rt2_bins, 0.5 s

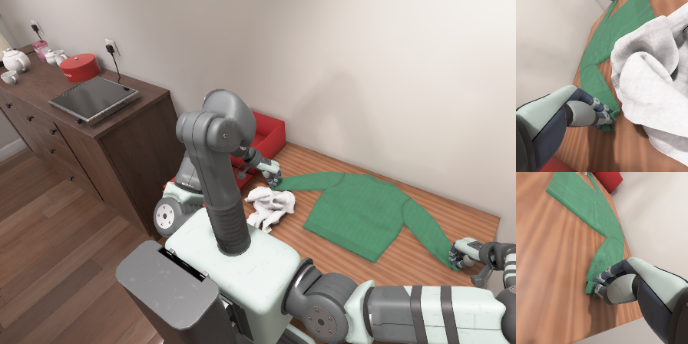R 459 -396 13, 2 3 -100, 62 79 4, 0, tips 13 40 101, 18 49 106, 4 47 105, -10 41 103. L 459 212 14, 2 -3 -100, -61 79 -4, 0, tips 12 -34 106, 18 -43 106, 3 -42 106, -10 -39 102. Base. Camera -204 -329 863, 54 50 -67, 59 -80 -11

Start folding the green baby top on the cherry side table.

0 128 128 128 128 128 128 255 128 129 128 128 127 127 128 128 128 128 128 128 132 117 148 131 130 123 255 128 128 128 128 128 128 128 128 128 128 128 128 128 128 128
